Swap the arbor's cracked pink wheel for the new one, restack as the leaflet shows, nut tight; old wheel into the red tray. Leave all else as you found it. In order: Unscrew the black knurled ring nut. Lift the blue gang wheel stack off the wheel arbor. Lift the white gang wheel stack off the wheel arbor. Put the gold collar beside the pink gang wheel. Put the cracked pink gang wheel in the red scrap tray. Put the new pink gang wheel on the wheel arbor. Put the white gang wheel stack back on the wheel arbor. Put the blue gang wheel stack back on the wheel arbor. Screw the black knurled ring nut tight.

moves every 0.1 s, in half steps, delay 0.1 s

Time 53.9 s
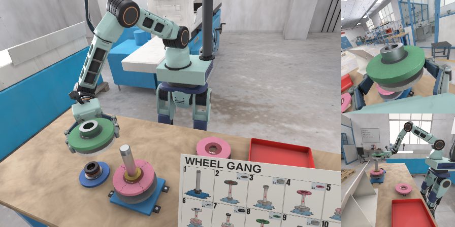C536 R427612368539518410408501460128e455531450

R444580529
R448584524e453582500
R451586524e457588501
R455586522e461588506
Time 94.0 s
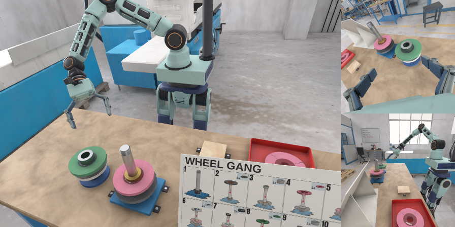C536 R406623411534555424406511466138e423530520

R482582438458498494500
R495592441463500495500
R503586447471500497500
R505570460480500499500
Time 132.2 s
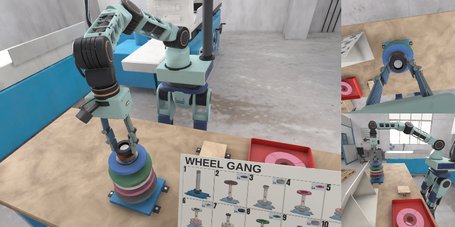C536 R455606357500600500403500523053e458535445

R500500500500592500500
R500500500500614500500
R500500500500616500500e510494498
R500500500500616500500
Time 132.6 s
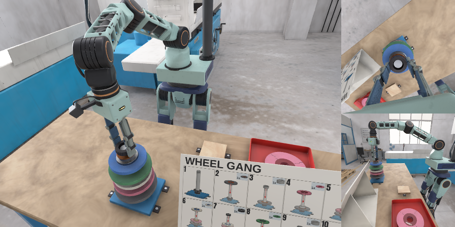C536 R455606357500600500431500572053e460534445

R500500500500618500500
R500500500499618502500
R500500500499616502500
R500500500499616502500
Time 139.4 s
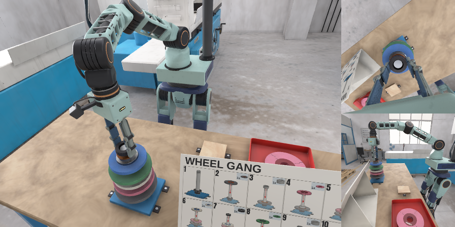C536 R455607357500600500430500572053e459534445

R500498500499616502500
R500498500500616500500
R500498500500616500500e508494499
R500498500499616502500
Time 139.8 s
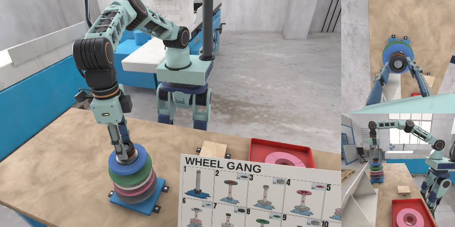C536 R455607357500600500511500599053e463532444

R500498500499616502500
R500498500499616502500
R500498500499616502500
R500498500499616502500
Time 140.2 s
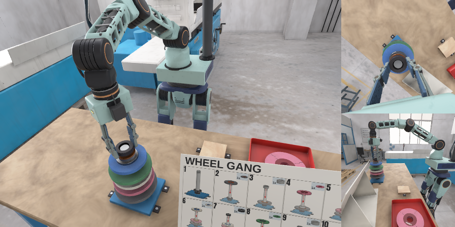C536 R455607357500600500577499564053e465530444

R500498500499618502500
R500498500499616502500
R500498500499616502500
R500496500500616503500e513496498
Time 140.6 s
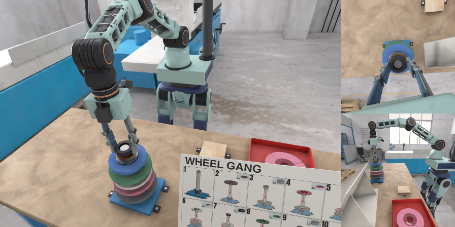C536 R455607357501600500596499471053e469528443

R500496500502618501500
R500496500500616500500
R500496500499616502500
R500496500499616502500
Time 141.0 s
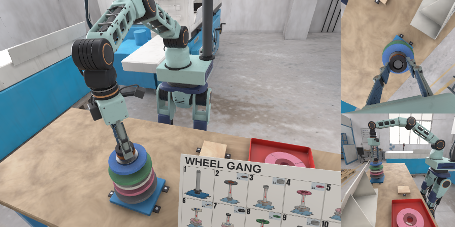C536 R455607357501600500549500413053e472528443

R500496500499616502500
R500496500499616502500
R500496500499616502500
R500496500499616502500
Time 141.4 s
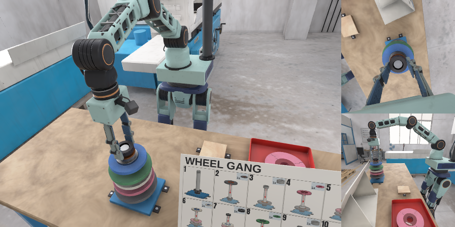C536 R455607357500600500455500411053e476527442

R500496500499618502500
R500496500499616502500
R500496500499608502510
R500496500499568502508
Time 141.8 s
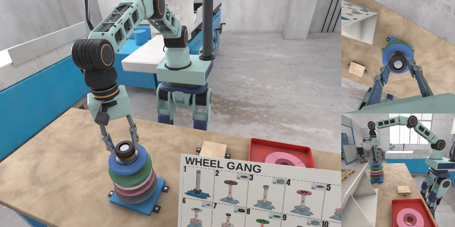C536 R455607357501600500403501478053e480527440

hold
hold
R500502500500494500500
R500500500500460500500
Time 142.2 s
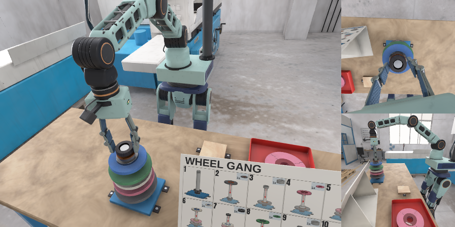C536 R455607357500600500400500508061e482526440

R500500500502424501500e482504503
R499502502502406501500
R500502500501402498500
R500500500501402498500
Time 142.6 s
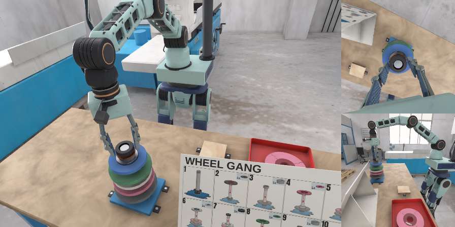C536 R455607357500600500408500462061e479527441

R500500500500404500500
R500500500500404500500
R500498500500404500500
R500502500500404500500
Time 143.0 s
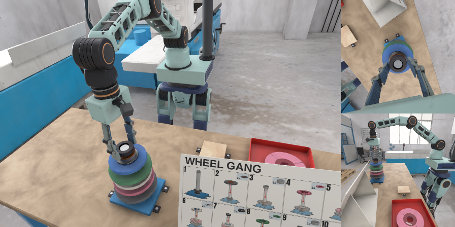C536 R455607357500600500449500414061e476527442

R500500500500410500460
R500500500500444500460
R500500500500480500460
R500502500501496498460
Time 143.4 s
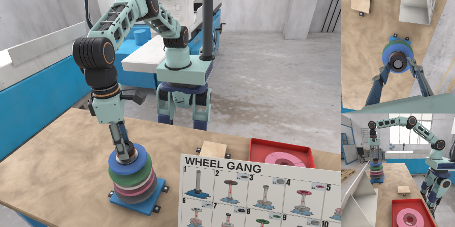C536 R455607357500600500515500401053e474527443

R500502500500500500490
R500502500500502500490
R500502500500508500490
R500502500500542500500
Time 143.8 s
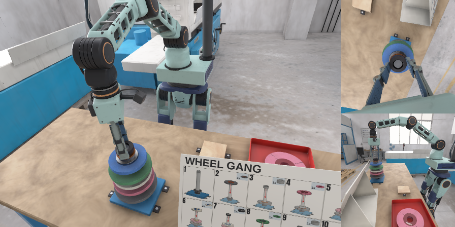C536 R455607357500600500517500401053e474527443

R500502500500582500500
R500502500500600500500
R501500498500600500500
R501500498500582500500e507500498
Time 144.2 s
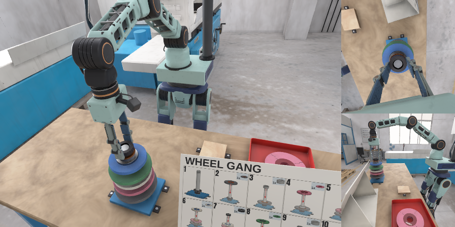C536 R455607357500600500467500406053e476527442

R501500498500564500500
R501500498500556500500
R501500498500556500500
R501500498500556500500
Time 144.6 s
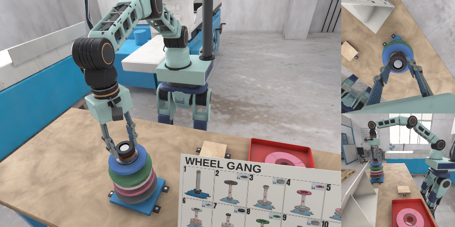C536 R455607357500600500423500436053e478527441

R501500498500556500500
R501500498500556500500
R500500497500554500500
R500500497499556502500
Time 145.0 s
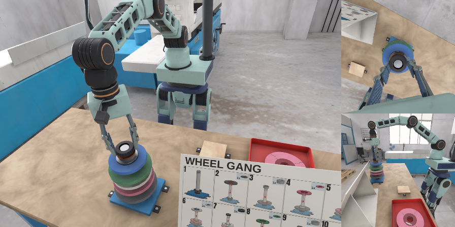C536 R455607357500600500404500473053e480527441

R500500497499552502500
R500500497499534502500
hold
hold
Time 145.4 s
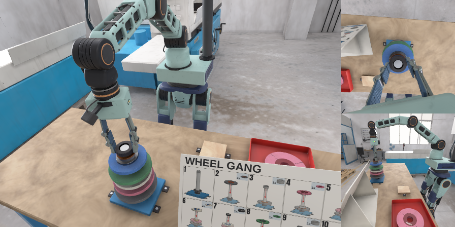C536 R455607357500600500400500506053e481527440

R498500499500502500519
hold
R500500500
hold
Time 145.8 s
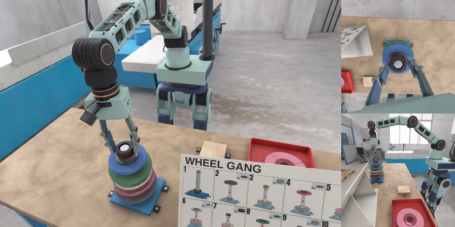C536 R455607357500600500400500507064e481527440

R500496500
R499486502
R499472502
R499458502
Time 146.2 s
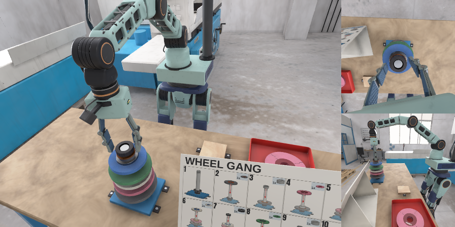C536 R455606357500600500400500508072e481527440

R493454505500500500528
R476456516
R457460532
R438462545
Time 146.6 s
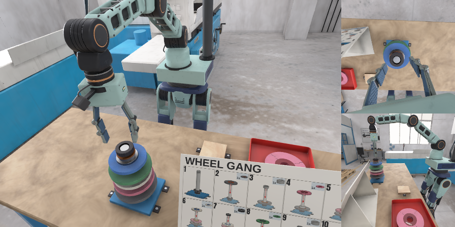C536 R453596358500600500400500508080e481525442

R429464553
R430468551
R440474546
R455482535
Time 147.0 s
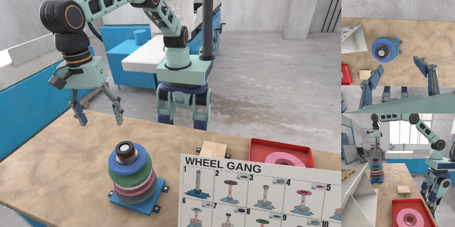C536 R439588369500600500400500508100e475518449

R469488524
R485494511
hold
hold
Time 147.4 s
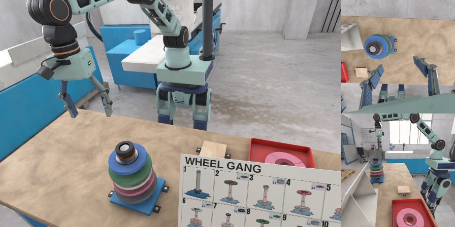C536 R432585374500600500400500508100e473516452

hold
hold
hold
hold
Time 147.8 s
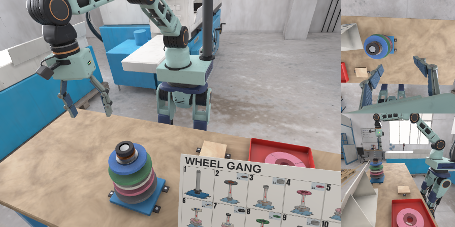C536 R432585374500600500400500508100e473516452

hold
hold
hold
hold
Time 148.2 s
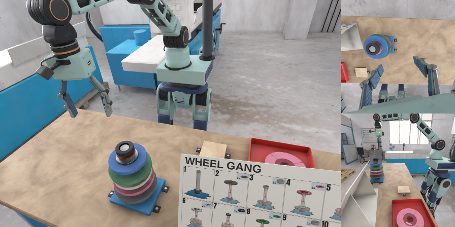C536 R432585374500600500400500508100e473516452

done
